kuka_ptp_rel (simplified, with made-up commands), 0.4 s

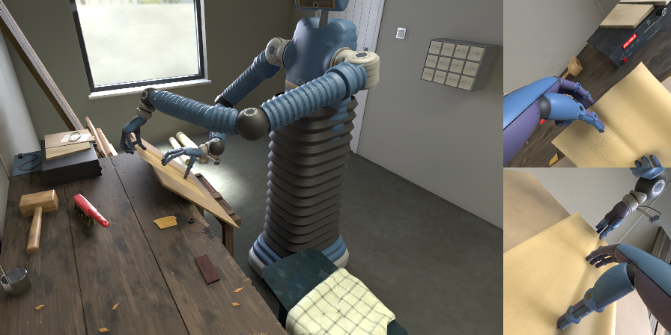R joints 17 49 -56 118 -48 -62 94, 644 -246 801, 75 -7 -66, 66 -6 75, 116, tips 15 -27 139, 23 111 142, 6 111 142, -11 112 137. L joints 75 -1 -81 72 42 -80 67, 795 -259 951, -7 2 -100, -99 9 7, 38, tips 15 -16 144, 23 -69 142, 6 -69 142, -9 -31 70. Torso joints 445. Camera 1142 1066 1569, -51 -71 -48, -81 58 1

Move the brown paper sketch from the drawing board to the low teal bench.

L: GRIP(23.8)
L: SET_thumb({thumb_x 0.2, thumb_y -6.3, thumb_z 0.3})
L: SET_index({index_x 0.0, index_y 5.3, index_z 0.0})
L: SET_middle({middle_x 0.0, middle_y 4.3, middle_z 0.0})
